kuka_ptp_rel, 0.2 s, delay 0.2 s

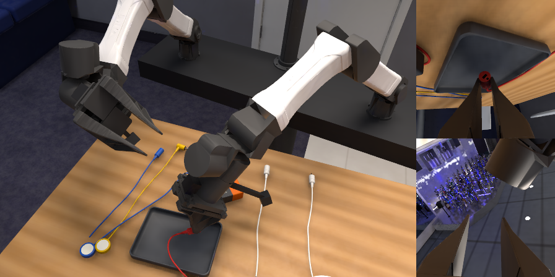R joints 10 50 68 -47 27 45, 617 -34 1081, 27 95 15, -87 17 46, 40. L joints 25 54 62 27 82 -19, 598 39 848, 49 -39 -78, 70 71 9, 13. Camera 939 257 1506, -62 -34 -71, -48 88 -1

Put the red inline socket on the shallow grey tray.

R: GRIP(39.7)
L: PTP_REL {A1 0.00, A2 0.69, A3 0.87, A4 -1.55, A5 0.00, A6 0.00}
L: GRIP(2.9)
